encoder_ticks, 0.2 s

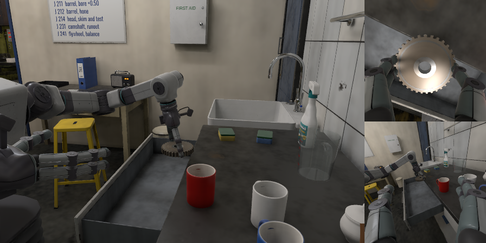R joints 29 39 -2 135 -82 55 -111, 447 -67 1108, 32 95 -7, 94 -32 -12, 126, tips 0 -75 146, 12 74 147, -12 74 147. L joints 44 74 -13 107 -108 101 -49, 536 447 912, 19 9 -98, 38 -93 -1, 104, tips 0 60 147, 12 -61 148, -12 -61 148. Torso joints 151. Camera 727 -474 1293, -18 94 -29, 98 19 1
2376,2491,2020,3580,1116,2678,781,126,0,-75,146,12,74,147,-12,74,147,2548,2894,1897,3262,824,3200,1489,104,0,60,147,12,-61,148,-12,-61,148,151

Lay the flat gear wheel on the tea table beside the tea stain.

2374,2491,2022,3580,1117,2678,781,126,0,-75,146,12,74,147,-12,74,147,2659,2821,1845,3149,759,3237,1374,89,0,24,146,12,-34,150,-12,-32,149,151
